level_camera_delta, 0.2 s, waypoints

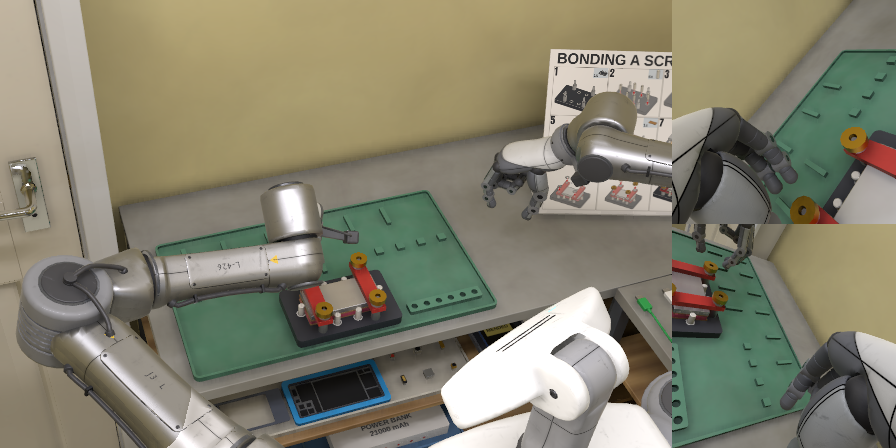R 338 1051 1147, -1 100 0, -90 -1 44, 27, tips 14 21 134, 16 80 135, 7 47 80, -11 43 71. L 7 1098 1059, 0 100 1, -7 1 -100, 36, tips 14 -25 134, 26 -77 136, 7 -77 136, -11 -43 71. Base. Camera 2049, 3 69 72, 100 -5 0

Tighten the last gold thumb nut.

R501500500500500500499t500500500i500499500m500500500r500500500 L514500495501467501501t500501500i501500500m500500500r500499500 B500500500
